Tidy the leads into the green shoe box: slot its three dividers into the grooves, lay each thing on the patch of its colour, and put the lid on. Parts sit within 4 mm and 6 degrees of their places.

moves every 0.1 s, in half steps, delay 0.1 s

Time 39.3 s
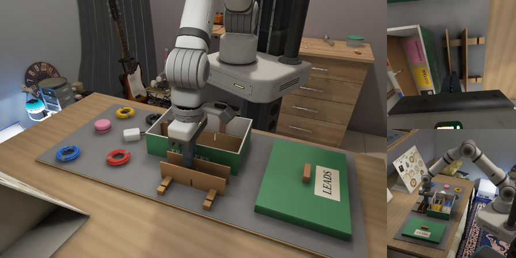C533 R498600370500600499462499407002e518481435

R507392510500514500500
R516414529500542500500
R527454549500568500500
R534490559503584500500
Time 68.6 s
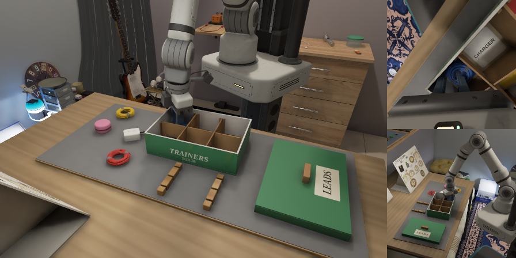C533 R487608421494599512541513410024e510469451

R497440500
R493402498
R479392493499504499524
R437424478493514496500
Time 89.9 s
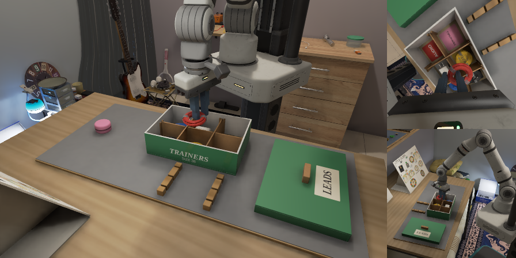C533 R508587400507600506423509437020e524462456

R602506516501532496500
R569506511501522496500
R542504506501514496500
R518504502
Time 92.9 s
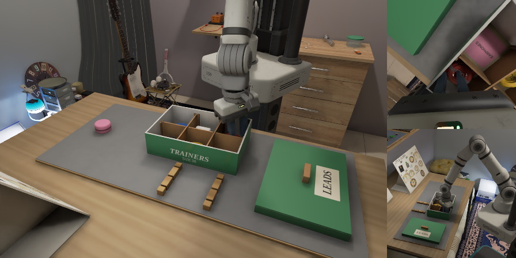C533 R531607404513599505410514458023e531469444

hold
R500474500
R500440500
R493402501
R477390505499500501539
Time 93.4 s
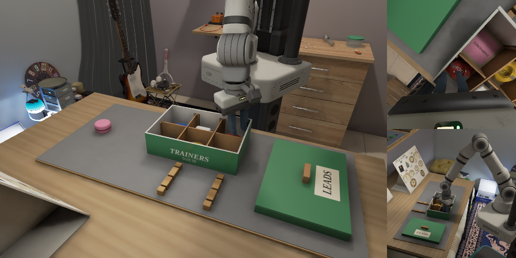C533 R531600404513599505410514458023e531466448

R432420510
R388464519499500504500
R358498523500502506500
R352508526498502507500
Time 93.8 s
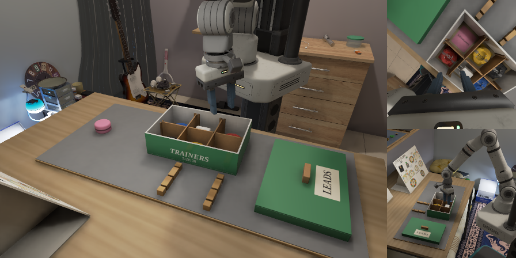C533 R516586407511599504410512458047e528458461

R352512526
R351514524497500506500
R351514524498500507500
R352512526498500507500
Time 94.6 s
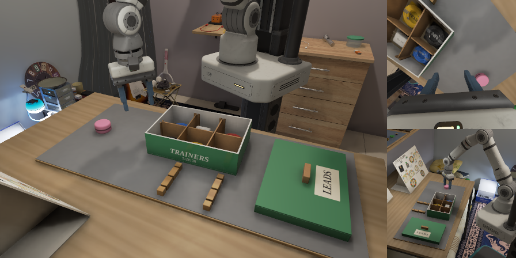C533 R453589417503600501409504459062e498467464

R372512520
R396510517499502504500
R430508512499502504500
R460508508
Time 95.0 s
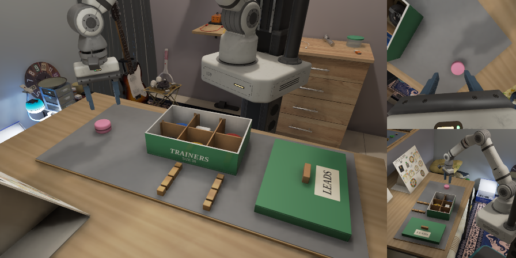C533 R433590420501600500409501459062e489472465

R482504504
hold
hold
hold
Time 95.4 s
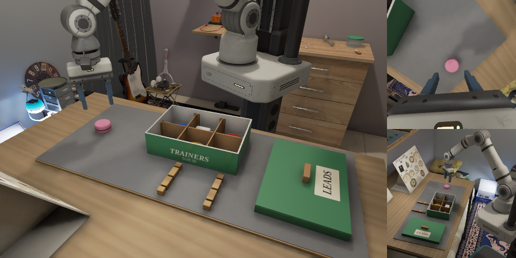C533 R429590421500600500409500460062e486474465

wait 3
R501526499
R500550497
R500564497501498501500
R499558499
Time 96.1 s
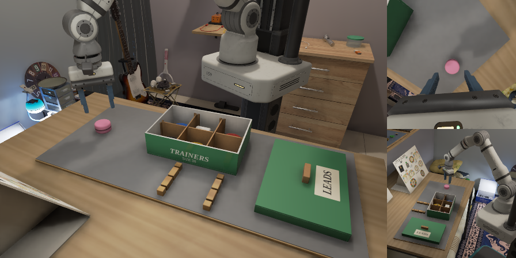C533 R429596421500600500409500459062e483478463

R500548500
R500542500
R500538500
R500534500
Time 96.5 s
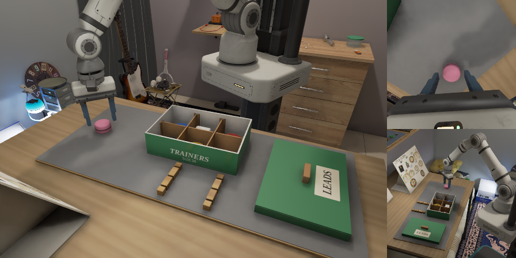C533 R429605420500600500409500459062e481482461

R500522500
hold
hold
R500502500500500500480
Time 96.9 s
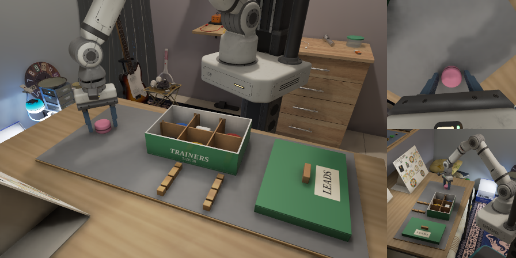C533 R429609420500600500409500459062e479484459

R500502500
hold
hold
hold
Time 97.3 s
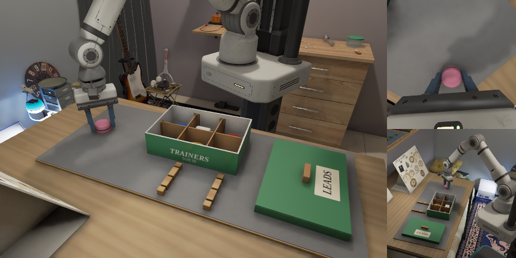C533 R429609420500600500409500459047e479484459

hold
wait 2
R500474500
R500442500
R503404500
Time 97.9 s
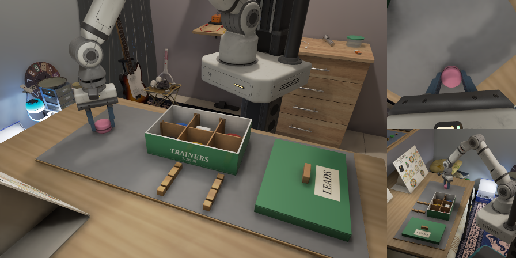C533 R429608420500600500409500459046e480483460

R514390497
R550408480
R593444463
R623480448499500499500
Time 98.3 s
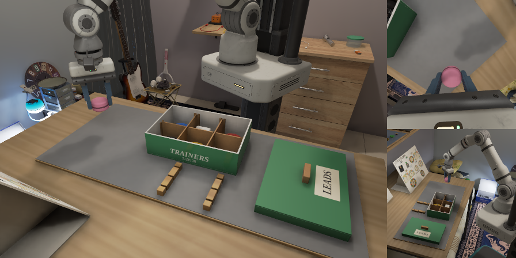C533 R433588419499600500409499459046e489472465

R631498446
R631508446
R632510444
R632510444
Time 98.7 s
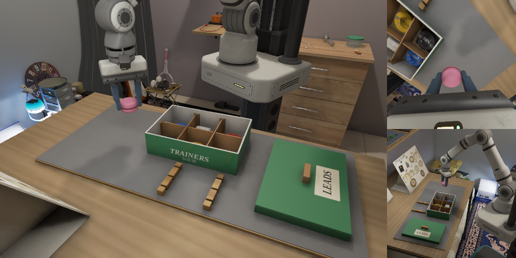C533 R458586409499600499409499459046e502466461

R632510444
R632508444
R632508444
R632508444
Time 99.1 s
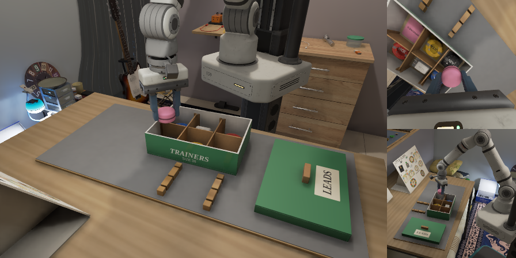C533 R485587398499600500409499459046e515464456

R628510446
R613510452
R591508462
R561504474
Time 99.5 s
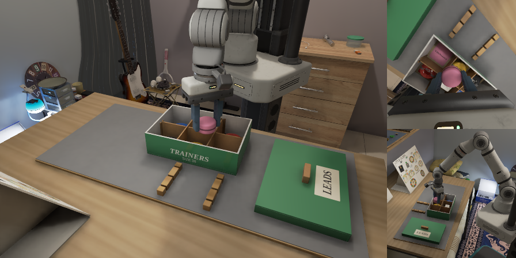C533 R513589387500600500409499459046e529465449

R537504484
R516504493
hold
R499502499
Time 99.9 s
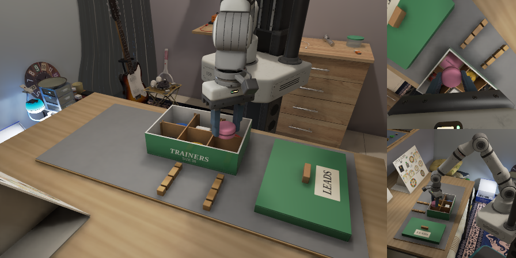C533 R520589384500600499409500459046e531466448

hold
R500502500
hold
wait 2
R500520500500502500508
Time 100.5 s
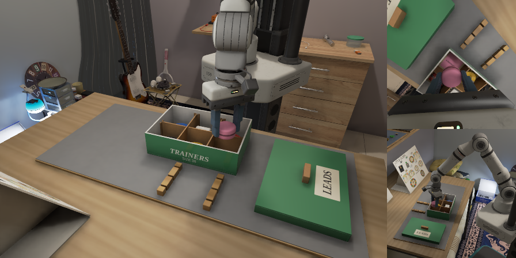C533 R520589384500600499409500459046e531466448

R501540499
R501562499
R501568499
R500564500
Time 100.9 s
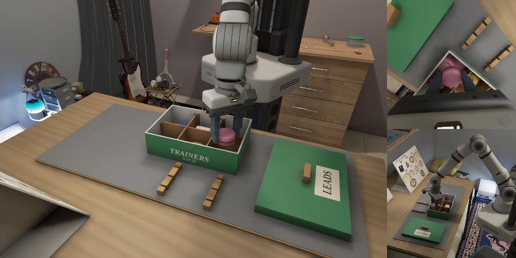C533 R520596383500600499408500460046e530469444

R500554500
R500540500
R499530501
hold
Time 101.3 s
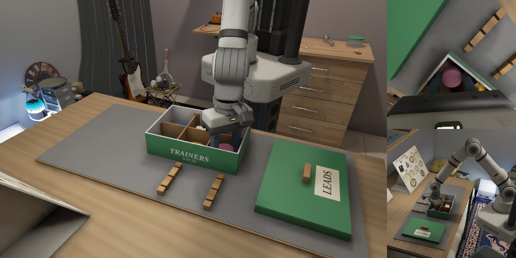C533 R520607383500600499408500460046e529475438

R500506500
hold
hold
hold
R500502500500500500510
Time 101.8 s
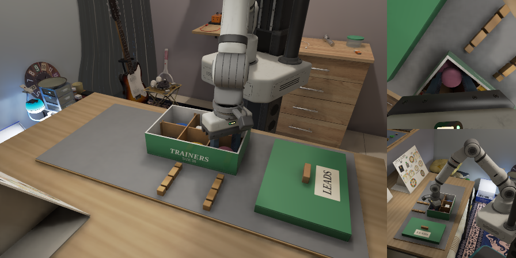C533 R520608383500600499408500460046e529476437

R500502500500500500505
hold
hold
hold
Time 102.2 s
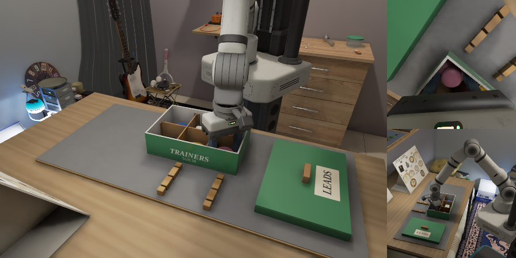C533 R520608383500600499408500460051e529476437

hold
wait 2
R501478501
R500452500
R500418500
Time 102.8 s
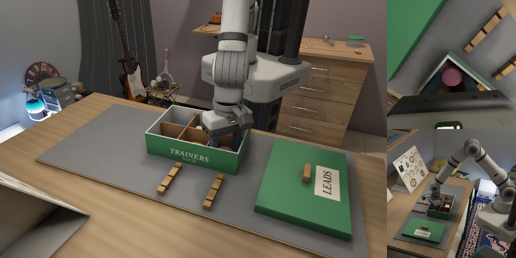C533 R520606383500600499408500460051e529475438

R506404497500504500497
R538414482500520500500
R574444467501538501497
R603482454501552501500
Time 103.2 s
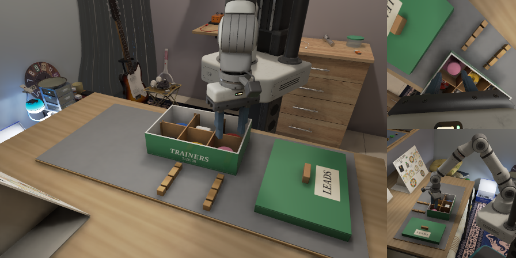C533 R524588381500600499405500468045e532466447

R611506448501558501497
R615518447501560499500
R615518447501560499497
R605518454500556500500
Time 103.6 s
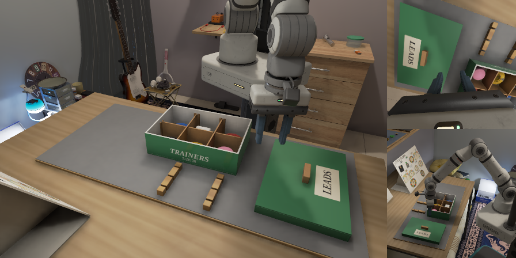C533 R547588371499600500400499507039e543470442

R588514462499548499497
R563512473499534499500
R540508481499522499500
R520504489500512500500
